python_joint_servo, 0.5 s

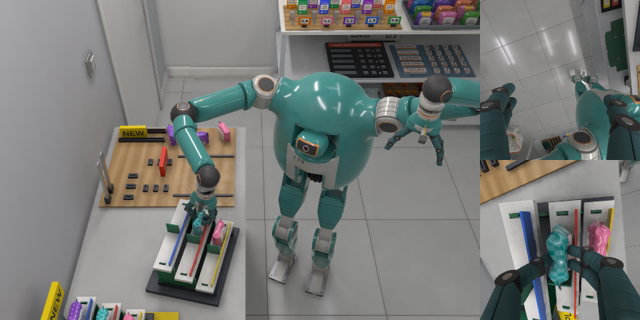R joints 85 64 -71 93 85 -95 -52, 504 -293 178, 3 -19 -98, -15 97 -20, 19, tips 0 -18 145, 12 18 146, -12 18 146. L joints 169 90 -119 101 -45 115 -48, 279 323 522, 0 0 -100, 0 -100 0, 126, tips 0 75 145, 12 -74 147, -12 -74 147. Torso joints 485. Base. Camera 1383 233 1543, -63 -27 -73, -37 93 -1
right.servo_j([1.484, 1.110, -1.239, 1.617, 1.481, -1.658, -0.908])
right.gripper.move(0.019)
right.move_thumb(0.000, -0.018, 0.145)
right.move_index(0.012, 0.018, 0.146)
right.move_middle(-0.012, 0.018, 0.146)
left.servo_j([2.954, 1.573, -2.069, 1.760, -0.785, 2.012, -0.830])
left.gripper.move(0.126)
left.move_thumb(0.000, 0.075, 0.145)
left.move_index(0.012, -0.074, 0.147)
left.move_middle(-0.012, -0.074, 0.147)
torso.move(0.485)
base.move(0.000, 0.000, 0.000)

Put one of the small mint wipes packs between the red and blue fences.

right.servo_j([1.468, 1.104, -1.243, 1.616, 1.468, -1.643, -0.906])
right.gripper.move(0.017)
right.move_index(0.012, 0.017, 0.146)
right.move_middle(-0.012, 0.017, 0.146)
